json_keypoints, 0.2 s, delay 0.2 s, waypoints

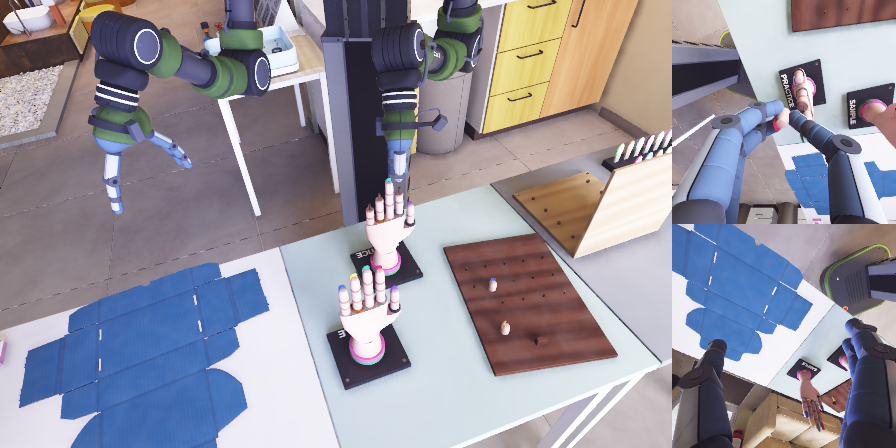R 565 -269 353, 0 0 -100, -94 35 0, 126, tips 0 -75 146, 12 74 147, -12 74 147. L 375 150 267, -12 -2 -99, 98 18 -12, 4, tips 0 12 145, 12 -9 147, -12 -9 146. Base. Camera 1031 237 792, -67 -24 -71, -24 97 -10
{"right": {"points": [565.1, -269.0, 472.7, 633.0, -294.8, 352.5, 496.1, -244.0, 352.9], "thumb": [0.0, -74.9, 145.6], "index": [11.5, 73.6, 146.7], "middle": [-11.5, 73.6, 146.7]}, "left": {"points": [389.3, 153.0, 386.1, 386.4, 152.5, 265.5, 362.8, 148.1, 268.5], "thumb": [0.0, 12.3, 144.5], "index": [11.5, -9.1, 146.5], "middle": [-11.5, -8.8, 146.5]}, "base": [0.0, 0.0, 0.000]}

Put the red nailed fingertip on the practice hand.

{"right": {"points": [564.9, -269.1, 472.7, 632.8, -294.9, 352.5, 495.8, -244.1, 353.0]}, "left": {"points": [398.7, 156.1, 385.3, 393.6, 155.3, 265.0, 374.1, 151.7, 267.5], "thumb": [0.0, -0.2, 139.6], "index": [11.5, 1.7, 142.2], "middle": [-11.5, 0.5, 142.8]}, "base": [0.0, -0.1, 0.000]}
